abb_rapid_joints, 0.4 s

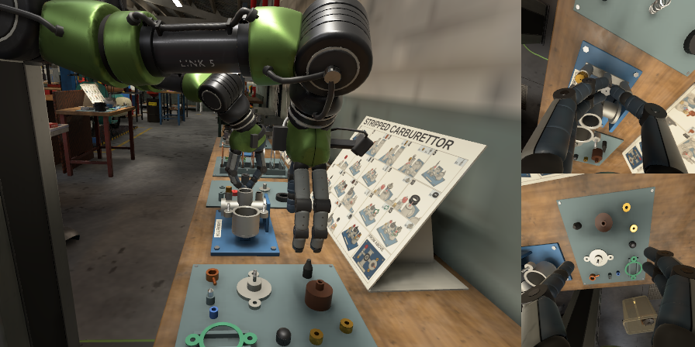R joints 14 4 89 40 -101 81, 480 -248 147, 0 0 -100, 0 -100 0, 99, tips 0 -59 145, 12 57 147, -12 57 147. L joints -33 -8 93 -35 -64 -115, 411 73 88, -1 0 -100, 93 38 -1, 2, tips 0 11 145, 12 -7 146, -12 -9 146. Torso joints 826. Base. Camera 388 -641 331, 8 96 -28, 100 -7 6
T_ROB_R: MoveAbsJ [13.7,4.3,88.6,39.5,-100.9,81.1], vmax, fine, tool0;
T_ROB_R: g_MoveTo 99.1;
T_ROB_R: Set_thumb [0.0,-58.7,145.4];
T_ROB_R: Set_index [11.5,57.5,146.7];
T_ROB_R: Set_middle [-11.5,57.5,146.7];
T_ROB_L: MoveAbsJ [-33.0,-8.4,92.5,-35.5,-64.1,-114.9], vmax, fine, tool0;
T_ROB_L: g_MoveTo 2.2;
T_ROB_L: Set_thumb [0.0,11.0,144.7];
T_ROB_L: Set_index [11.5,-7.5,146.0];
T_ROB_L: Set_middle [-11.5,-9.2,146.4];
Set_torso [825.6];
Set_base [0.0,0.0,0.0];

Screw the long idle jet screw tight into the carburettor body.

T_ROB_R: g_MoveTo 99.2;
T_ROB_R: Set_thumb [0.0,-59.0,145.4];
T_ROB_R: Set_index [11.5,57.6,146.0];
T_ROB_R: Set_middle [-11.5,57.6,146.1];
T_ROB_L: MoveAbsJ [-26.2,-12.3,96.1,-9.5,-44.5,-164.9], vmax, fine, tool0;
T_ROB_L: g_MoveTo 0.0;
T_ROB_L: Set_thumb [0.0,8.1,143.7];
T_ROB_L: Set_index [11.5,-5.7,145.1];
T_ROB_L: Set_middle [-11.5,-6.2,145.4];
Set_base [0.2,0.1,0.0];
